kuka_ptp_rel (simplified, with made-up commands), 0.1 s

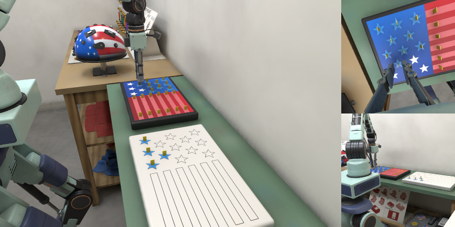R joints -37 36 -5 97 4 47 29, 463 283 76, 0 0 -100, 1 -100 0, 24. Torso joints 342. Base. Camera 331 -677 442, 23 84 -50, 96 -27 -1

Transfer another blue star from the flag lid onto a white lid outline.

PTP_REL {A1 0.03, A2 0.39, A3 0.05, A4 0.21, A5 0.04, A6 -0.64, A7 -0.03}
